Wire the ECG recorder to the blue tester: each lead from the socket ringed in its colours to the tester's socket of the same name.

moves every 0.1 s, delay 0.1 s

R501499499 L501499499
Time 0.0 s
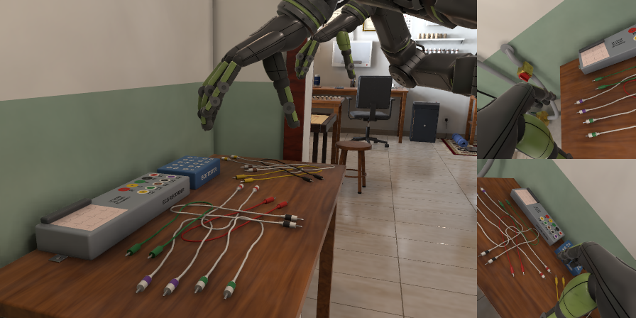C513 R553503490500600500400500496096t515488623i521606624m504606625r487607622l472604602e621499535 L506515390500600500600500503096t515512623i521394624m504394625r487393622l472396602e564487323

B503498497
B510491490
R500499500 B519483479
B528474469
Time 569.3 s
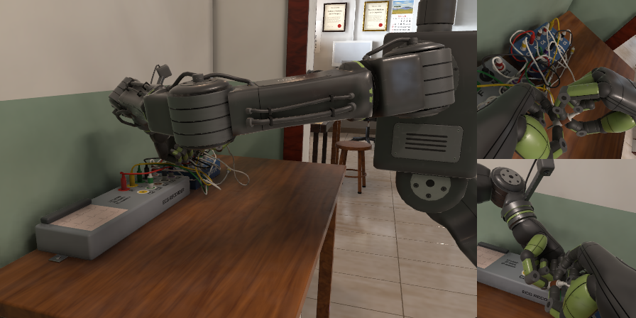C513 R481545481452579463413462532002t518533607i519555609m506545569r490541557l479540553e560515560 L483548480586551505532454417001t518465606i519444607m507455563r490458556l478458551e490514392

Lt501500500i500501500
Lt500502500i500498500
Rm500500497r499501499 Lt500504500i499496500
Lt500508501i499491500m500501503r500501502l500501501
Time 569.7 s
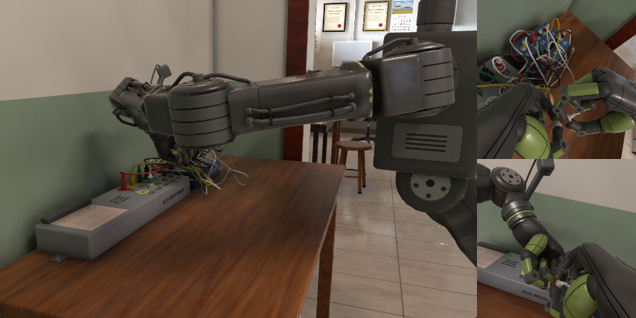C513 R481545481452579463413462532002t518533607i519555609m506545567r490541557l478541551e560515560 L483548480586551505532454417003t518467606i518442608m507455563r490458556l478458551e490514392

Lt500508501i499491500m500500506r501503503l501503503
Rm500500497r500501499 Lt500503500i500495500m500502507r500501506l501502505
Li500499500m500500506r500501504l500501503
Lm499500505r500500503l500500502
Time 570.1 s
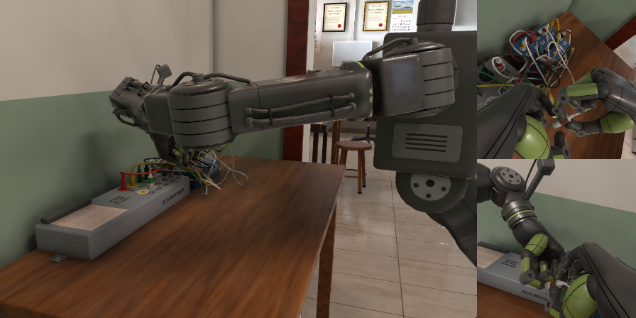C513 R481546480452579463413462532002t518533607i519555609m506546565r490542556l478541551e560515560 L483548480586551505532454417014t517474607i518433608m507457570r490460560l479461555e490514392

Lr500500502l500500502
L500499499m500500502r500500502
L497498499r500500502
L493495497r500500502l501500502
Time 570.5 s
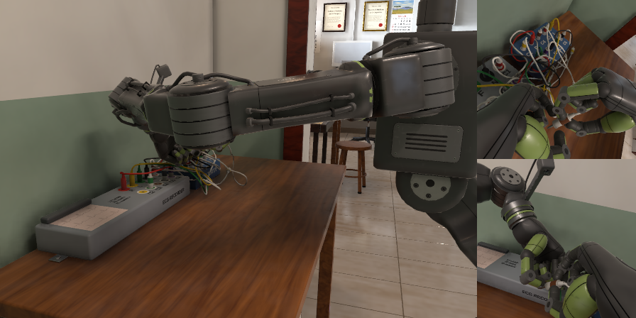C513 R481545480452579463413462532002t518533607i519555609m506546564r490543556l478541551e560515560 L483548479586551505532454417013t518473606i518434608m506457574r490460563l478461557e490514392

L488492494500500502500r500500502
R499498500501499499500 L486489485499499506500r500500502
R496496500503498498500 L489485473498498511500l500500501
R492493500507496496500e492479496 L497482460497496517500e508479456
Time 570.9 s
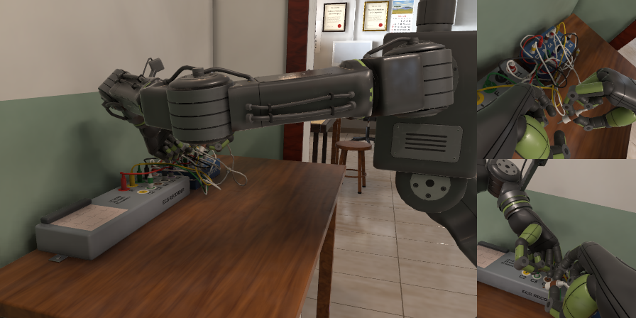C513 R481545481453580464413463531002t518533607i519555610m506546564r490543556l478541551e559515560 L477545475583556505536455418013t518473606i518434608m506457574r490460566l479461559e490512391

R487490499512493494500e489468493 L507480449495495522500e517474438
R481486499516490491500t500511494i502487492m500499498 L515480442495494526500e526478431
R476485500519488489500t501513492i503485490 L518480439495494528500
R471487500521487488500t501515491i503483488 L519480438494494529500
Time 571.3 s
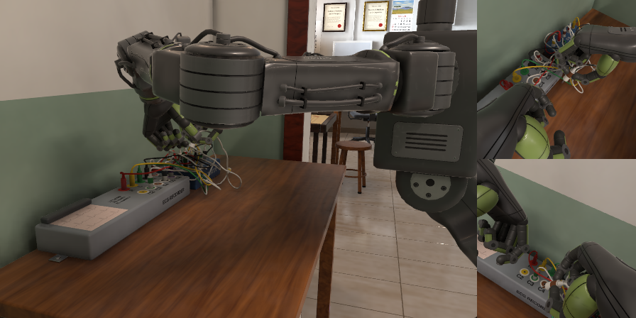C513 R474542481466591476406468514002t518533607i519555610m506545564r490543556l478541551e555502556 L479538452558581507556466425013t518473606i518434608m506457574r490460566l479461559e497503366

R469494501521487488500t501517490i504482487 L520480437494494529500
R469501501520487488500t502519488i505480485 L520481440494494528500
R471511501518489490500t502521487i505479484 L519483447494495525500
R475517501515491492500 L515487458495496520500
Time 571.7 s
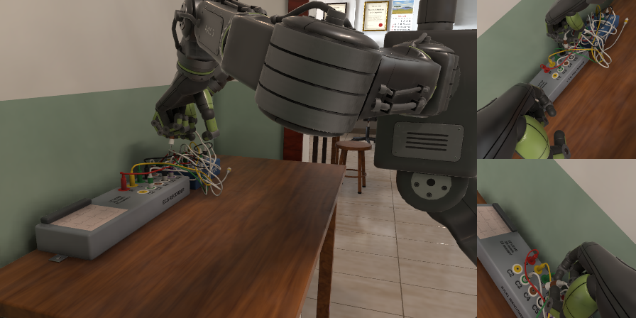C513 R461541482485599500402485488002t518533607i519555610m506545563r490543556l478541551e546488543 L486531426518598504573489433013t518473606i518434608m506457574r490460566l479461559e519499340

R482519501511493494500 L510491472496497513500
R490516502506496497500i505478483 L506495484498499507500
R497511502 L503497494499500503500
R500506501501500500500t501518489i504481486l500501500
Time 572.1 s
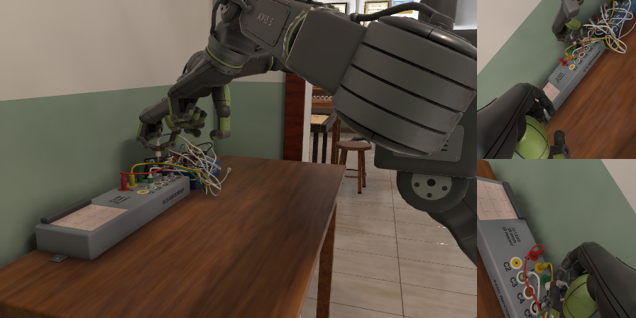C513 R454549482492599512403495478001t518533607i519555610m506545563r490543556l478541551e540491532 L488528414500600500577500436013t518473606i518434608m506457574r490460566l479461559e534501331

Rt501513492i503485490m500501499r500501499l500501499
Rt501511494i503487492
R502499500500500501500
Ri503487492l500500501
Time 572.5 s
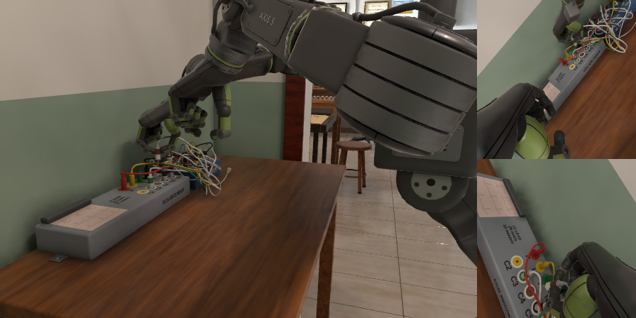C513 R454550482492599513403495478002t518533607i518555610m506546562r490543555l478542550e540492531 L488528414500600500577500436013t518473606i518434608m506457574r490460566l479461559e535501331

hold
hold
R500501502501500500500
R499505503502500500500
R499511502503500500500
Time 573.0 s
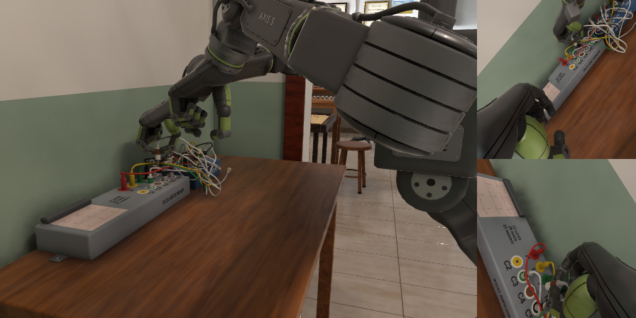C513 R454550482492599514403495478002t518533607i518555610m506546562r490544555l477542551e540492531 L488528414500600500577500436013t518473606i518434608m506457574r490460566l479461559e535501331

R499515502
R500516501501500501500
R501514501
R502511500
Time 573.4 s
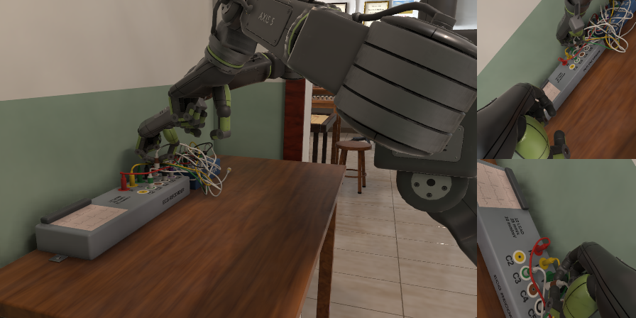C513 R453556483491598517403495478002t518533607i518555610m506546562r490544555l477542551e539496530 L488528414500600500577500436013t518473606i518434608m506457574r490460566l479461559e535501331

R502507501e499502498
R501503500e499500497
R501500500e499498497
Re499499498
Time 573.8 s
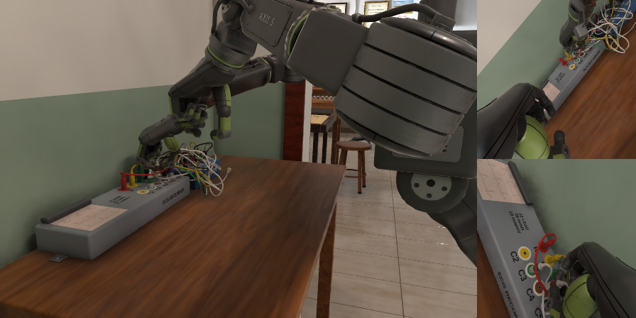C513 R453560483491598517403495478002t518533607i518555610m506546562r490544555l477542551e539497530 L488528414500600500577500436013t518473606i518434608m506457574r490460566l479461559e534501331

hold
hold
R501496501
R501492500
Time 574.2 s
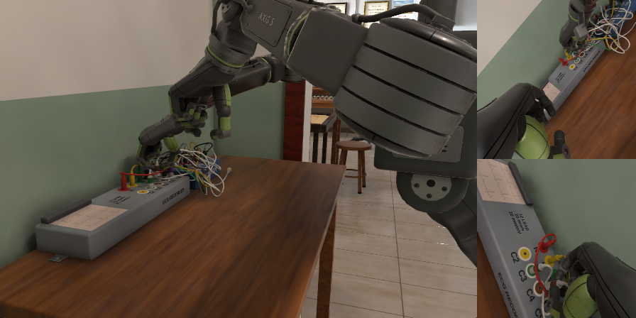C513 R453560483491598517403495478002t518533607i518555610m506546562r490544555l477542551e539497529 L488528414500600500577500436013t518473606i518434608m506457574r490460566l479461559e534501331

R501488500
R501486501
R498488502
R495493502e498504496
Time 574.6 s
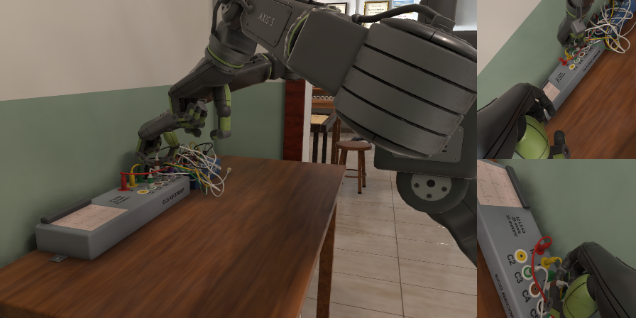C513 R453556483491598517403495478002t518533607i518555610m506546562r490544555l477542551e539495530 L488528414500600500577500436013t518473606i518434608m506457574r490460566l479461559e534501331

R496500502e498509497
R498506502e498512498
R500509501501500500500e499512498
R501509500e499512498
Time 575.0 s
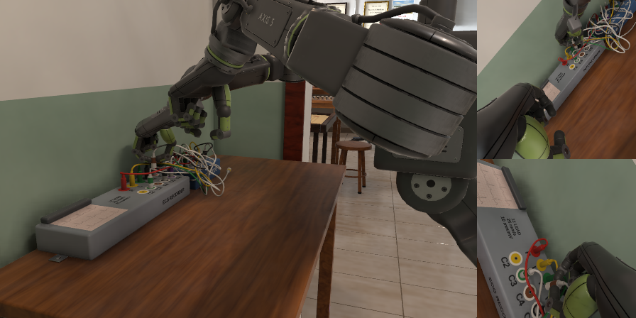C513 R451556484491598517403495478002t518533607i518555610m506546562r490544555l477542551e539498529 L488528414500600500577500436013t518473606i518434608m506457574r490460566l479461559e534501331

R501509500e499514499
R501508501e500513499
R502507501e499506499
R503504500e500502500
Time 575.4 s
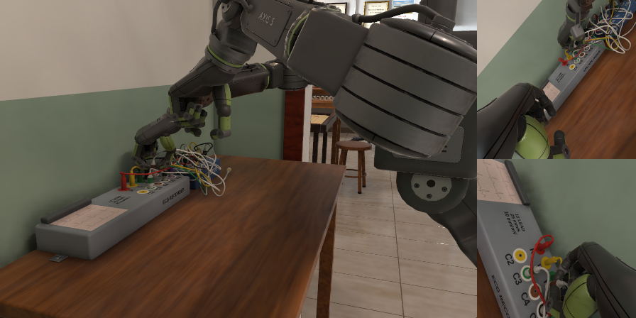C513 R451560484491598517403495478002t518533607i518555610m506546562r490544555l477542551e538503529 L488528414500600500577500436013t518473606i518434608m506457574r490460566l479461559e534501331

R505501499
R506500499
R506499499
R505499499
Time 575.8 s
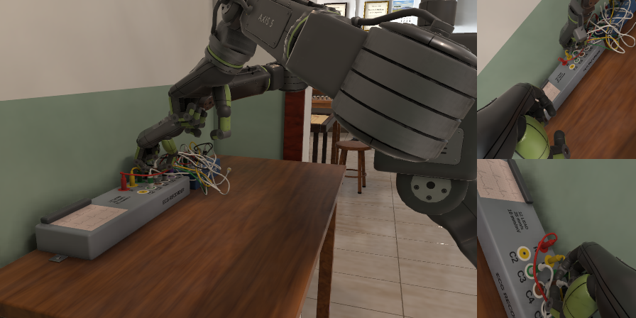C513 R452561483491598517403495478002t518533607i518555610m506546562r490544555l477542551e539503530 L488528414500600500577500436013t518473606i518434608m506457574r490460566l479461559e534502331

R504499500
hold
R501501500
R501502500
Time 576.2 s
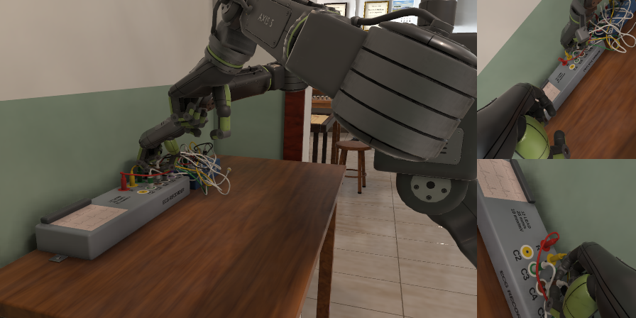C513 R453562483491598517403495478002t518533607i518555610m506546562r490544555l477542551e539503531 L488528414500600500577500436013t518473606i518434608m506457574r490460566l479461559e534502331

R501503500
R501503501
Ri503486491m500499501r500500501
Rt501514493i504485490
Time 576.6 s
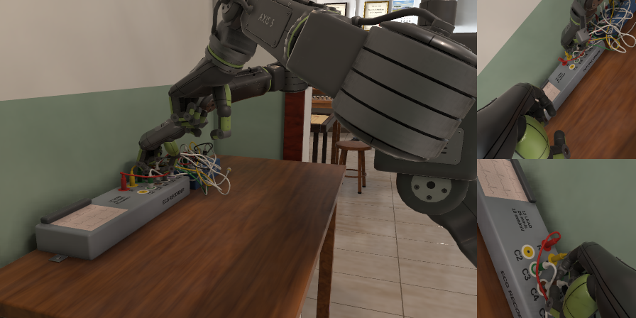C513 R453563483491598517403495478002t518533607i518555610m506546562r490544555l477542551e539504530 L488528414500600500577500436013t518473606i518434608m506457574r490460566l479461559e534502331

Rt501516491i504483488
Rt501518490i504481487
Rt502520487i505479484
R502504501t502521487i505478483
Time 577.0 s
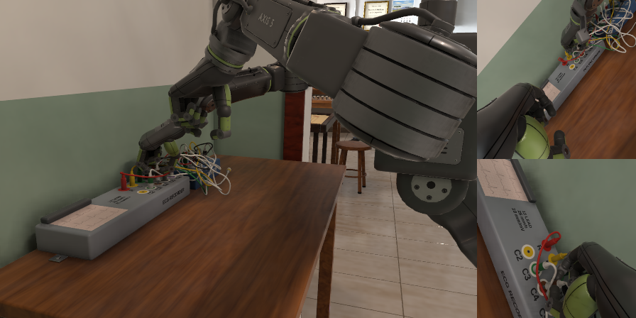C513 R453563483491598517403495478002t518533607i518555610m506545563r490544556l477542551e539504530 L488528414500600500577500436013t518473606i518434608m506457574r490460566l479461559e534502331

R502507501
R502509501
R501509501
R502511501
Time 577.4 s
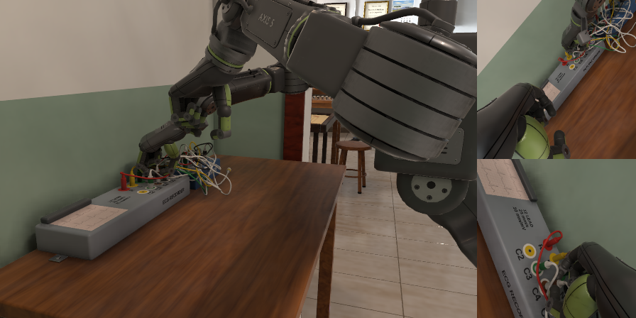C513 R453564483491598517403495477001t518533607i519555610m506545563r490544556l477542551e539505530 L488528414500600500577500436013t518473606i518434608m506457574r490460566l479461559e534502331

R502514501500500499500
R501515501
R501515501
R501516501
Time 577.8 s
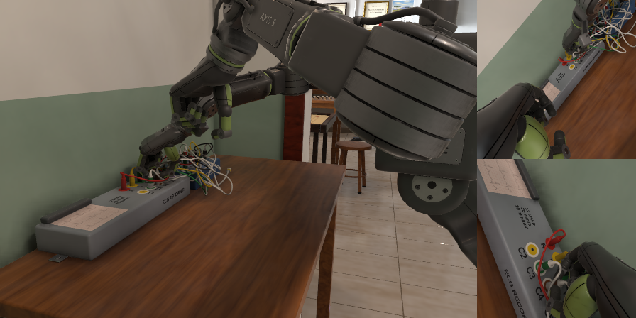C513 R453565483491598517403495477001t517534607i519555610m506545563r490544556l477542551e539506530 L489528414500600500577500436013t518473606i518434608m506457574r490460566l479461559e534502331

R502518502
hold
hold
hold
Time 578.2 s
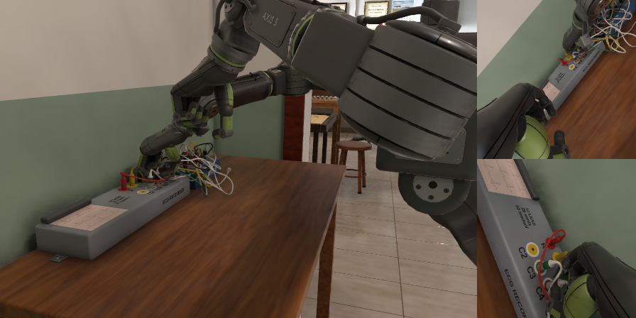C513 R453566483490598517403494477002t517534606i519556610m506545563r490544556l477542551e539507530 L489528414500600500577500436013t518473606i518434608m506457574r490460566l479461559e534502331

R500501501t502518490i504480486r500499501l501499501
R501500501t501507496i501494493m500499505r500498503
R501501501t500493499i499511497m500500506r500499505l502496505
Rt499488500i498517498m500499506r500498506l500498504
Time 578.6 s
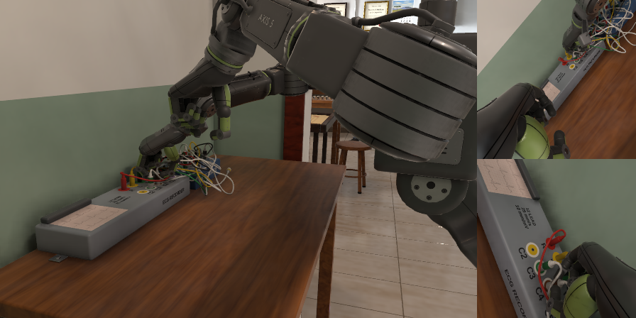C513 R453566483492598517403496477001t517534606i518556609m506544564r490542558l478541552e539506530 L488528414500600500577500436013t518473606i518434608m506457574r490460566l479461559e534502331

Rt499487501i498518500m500500506r500499504
Rt499489501i498514500m500500509l500500502
R501500500t500493500i499509499m500501510r500500502
R501499500t500495500m500501510l501500502
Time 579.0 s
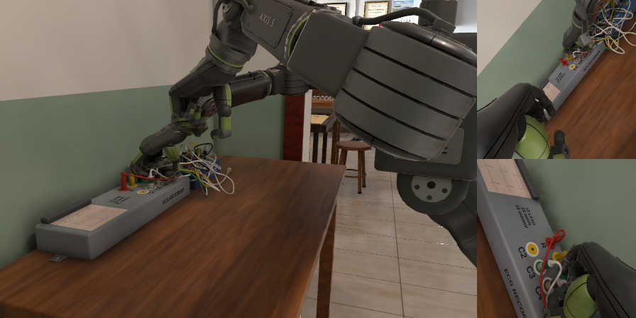C513 R453565483491598517403495477024t516520606i516575607m506544571r490541563l478539556e539506530 L488528414500600500577500436013t518473606i518434608m506457574r490460566l479461559e534502331

R501497500m500501507r500500502
R501495500t500499500i500500501r500500502l500500502
R501493500t501500500i500499501m500500501l500500502
R501491499t499493503i499507504m500500499
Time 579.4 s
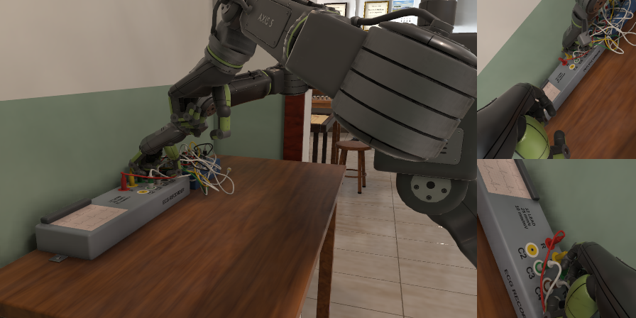C513 R453565483492598517403496477028t516517606i516577607m506544580r490541565l479539559e539506530 L488528414500600500577500436013t518473606i518434608m506457574r490460566l479461559e534502331

R501489499t498492503i498508504m500499498
R501488499t498492503i498508503m500499497
R501488499m500500496
R502487499t500500501i499502500m500500497
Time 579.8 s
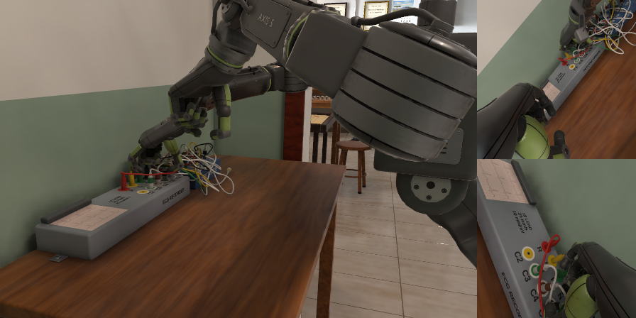C513 R453561482492598517403496477039t515510610i515584611m506543577r490541566l479539560e539504530 L488528414500600500577500436013t518473606i518434608m506457574r490460566l479461559e534502331

R502486498t500502500i499501500
R503485497t500504499i500498499
R504482495i500496499
R506480494i501496499e500487498
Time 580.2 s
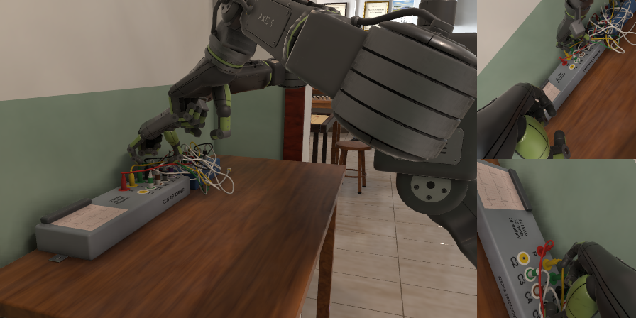C513 R454555481491598517403496477037t515512610i515584611m506544575r490541566l479539560e539501530 L488528414500600500577500436013t518473606i518434608m506457574r490460566l479461559e534502331

R506479493e500485497
R506479493
R505480493i500499500
R505484495
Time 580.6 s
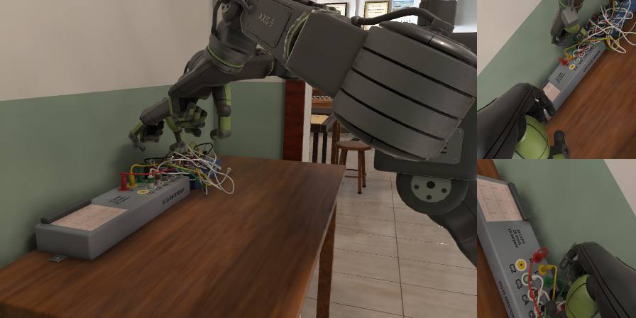C513 R456546478491598517403495478034t515513609i515581610m506544575r490541566l479539560e539496529 L488528414500600500577500436013t518473606i518434608m506457574r490460566l479461559e534502331

R504488497
R503492498
R502496499
hold
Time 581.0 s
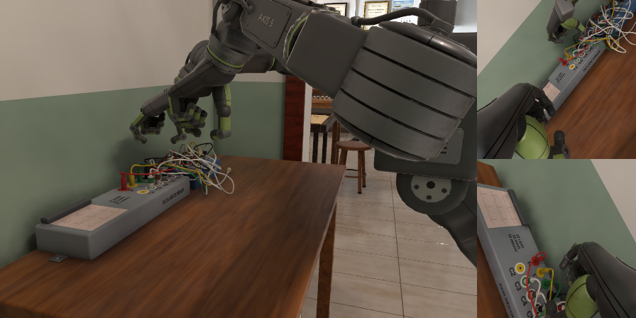C513 R457542476492598517403496477034t515513609i515580610m506544575r490541566l479539560e539493529 L488528414500600500577500436013t518473606i518434608m506457574r490460566l479461559e534502331

hold
R504500507499501500500t501505497i501494497 L501499507502500500500
R509501515498502500500t503513497i502488497 L500499516506499500500
R515503529497503499500t502512498 L498499530511499500500
R521506540496505499500t501506500i501495500e518501537 L496499542515499500500
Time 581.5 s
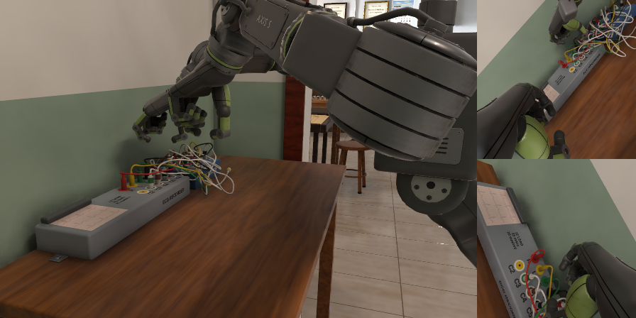C513 R458543479492598516402495479025t516518607i516574608m506544575r490541566l479539560e540493532 L488528417500600504577503437013t518473606i518434608m506457574r490460566l479461559e533502331

R526507550495506499500t500499500i500497500 L494499552519498500500
R529507555495507498500 L494500558522497500500
R531505557495507498500t500499499i500498500 L494500561524497500500
R531503558494507498500t500504500e540503543 L494500561524498500500
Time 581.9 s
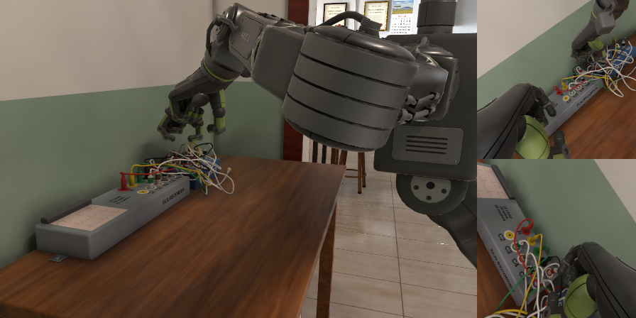C513 R468546499495599510401496488017t517523607i517568608m506544575r490541566l479539560e551495551 L485528439501595530579518441013t518473606i518434608m506457574r490460566l479461559e523502337

R531502558494507498500t500502499i500498499 L495500555522498500500
R531504558495507498500t500507498i501493497m500500497r500500498l500500498 L496501547519498500500
R531510556495507499500t500501499i500497499m500500499r500499500l501500500 L497500534514498501500
R530516555494507499500t501506498i501494498m500500498r500500498l500500498e545509525 L499499521509499501500
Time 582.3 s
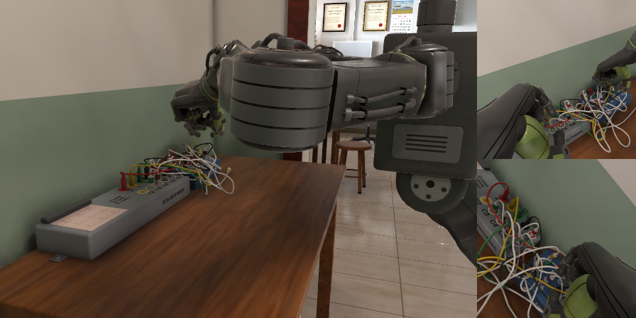C513 R481548524498600502400498499013t517527606i518565607m506544574r490541565l479539559e570498568 L483528464501581558581534452013t518473606i518434608m506457574r490460566l479461559e510506348

R529522553494507499500t500499501i499504502m500500502r500500501l500500501 L500499510e494503508
R527527550495507499500 Le498499502
R523531542496506499500
R517532533497504499500 L500500499500499500500
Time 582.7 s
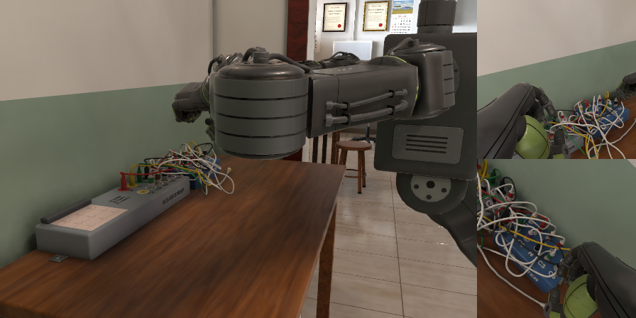C513 R493557546498600494400499509010t517529605i518565607m506543574r490540565l478539559e589502578 L482527470500576565581538455013t518473606i518434608m506457574r490460566l479461559e507508352

R511529520499502500500
R506525510500501500500
R503518503500501500500
R501510500
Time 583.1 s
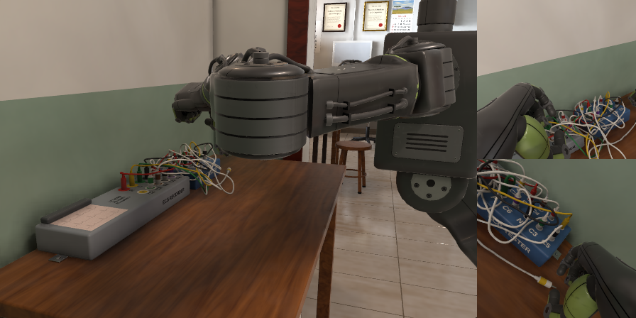C513 R498570556499600491401500513012t517528606i517567608m506543575r490540566l478539559e595507580 L482528470499576565581538456013t518473606i518434608m506457574r490460566l479461559e507508352

R501504499
hold
hold
R500499500
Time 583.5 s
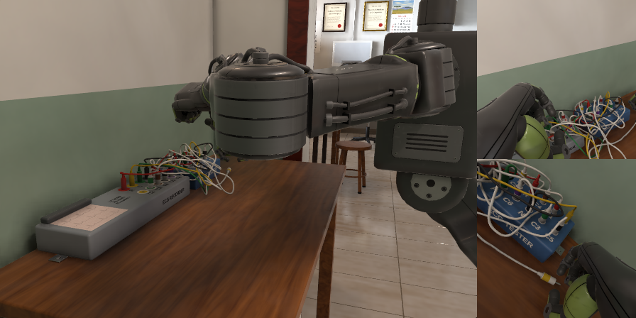C513 R499573556499600491401500514012t517528606i517567608m506543575r490540566l478539559e595509580 L482528470499576565581538456013t518473606i518434608m506457574r490460566l479461559e507508352

hold
hold
R499501500
R496504502500499500500
R493508503500498500500
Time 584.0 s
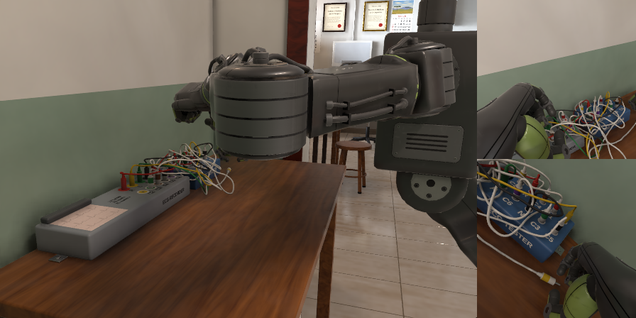C513 R498574556499600491401500514012t517528606i517567608m506543575r490540566l478539559e595509579 L482528470499576565581538456013t518473606i518434608m506457574r490460566l479461559e507508352

R492510504500498500500
R494512503
R497511502
R499508501
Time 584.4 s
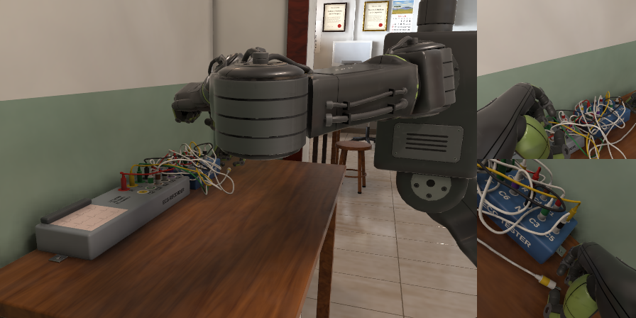C513 R495578558499600491401500511012t517528606i517567608m506543575r490540566l478539559e592511578 L482528470499576565581538456013t518473606i518434608m506457574r490460566l479461559e507508352

R500505500
hold
R501500500
hold
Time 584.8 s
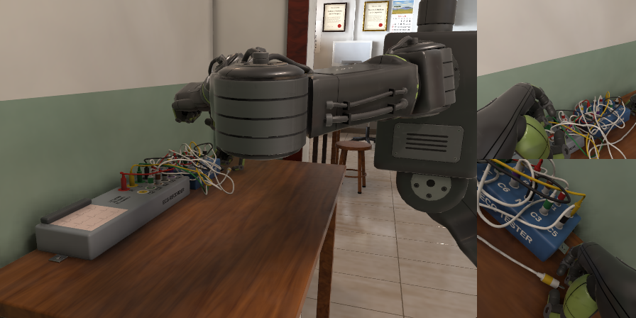C513 R494581558499600491401500512012t517528606i517567608m506543575r490540566l478539559e591512578 L482528470499576565581538456013t518473606i518434608m506457574r490460566l479461559e507508352

hold
R500499499
R500500499
hold
R501501500
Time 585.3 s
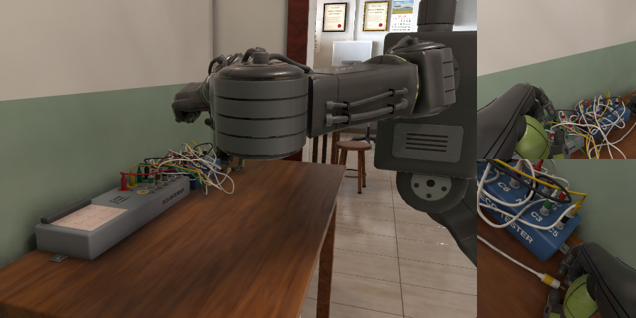C513 R494582558499600491401500512012t517528606i517567608m506543575r490540566l478539559e591513578 L482528470499576565581538456013t518473606i518434608m506457574r490460566l479461559e507508352

R501501500
R501501500
R501502500t501504500i501495500
L501499500
hold
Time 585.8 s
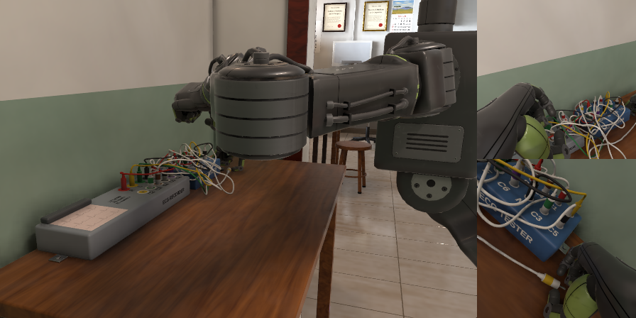C513 R494582558499600491401500512010t517529606i518564607m506543575r490540566l478539559e591513578 L482528470499576565581538456013t518473606i518434608m506457574r490460566l479461559e507508352

Rt500503501i500496501
Ri500496501
Ri500496501
Rt500503500i500495500
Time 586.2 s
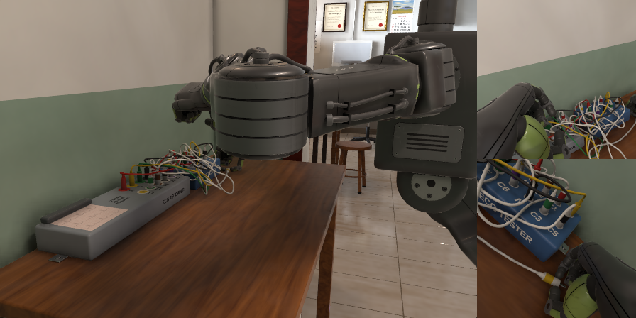C513 R494582558499600491401500512004t517532606i518559608m506543575r490540566l478539559e591513578 L482528470499576565581538456013t518473606i518434608m506457574r490460566l479461559e507508352

R502501499t500503500i500495500
Rt500500499i500499499
Rt501503497i501496497m500500498r500500499l501500499
Rt501507496i501493495m500500497r500500497l501500497
R502501500t501508496i501492496m500500497
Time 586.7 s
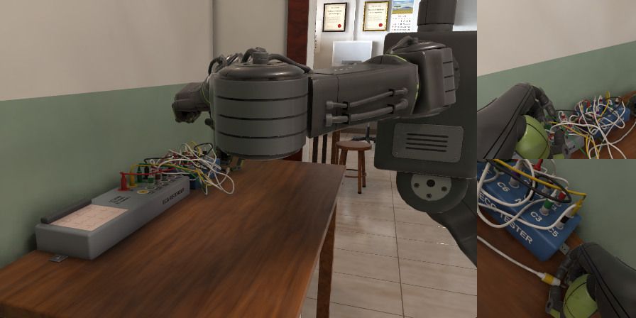C513 R494582558499600491401500512002t517533606i519557607m506543574r490540565l479539559e591513578 L482528470499576565581538456013t518473606i518434608m506457574r490460566l479461559e507508352

Rt501508497m500500497r500500497l501500497
R501501500i502492497m500500497r500500497l501500498
Rm500500497l500500498
Rm500500497r500500497l500500498
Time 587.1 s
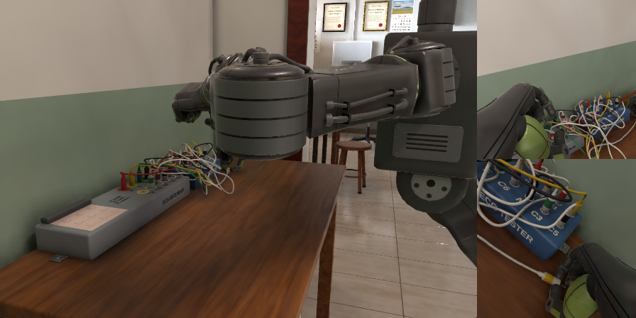C513 R494582558499600491401500512000t518535605i519556607m506544570r490540562l480539556e591513578 L482528470499576565581538456013t518473606i518434608m506457574r490460566l479461559e507508352

hold
Rm500500497r500501497l500501498
hold
Ri500492496m500500497l500501498
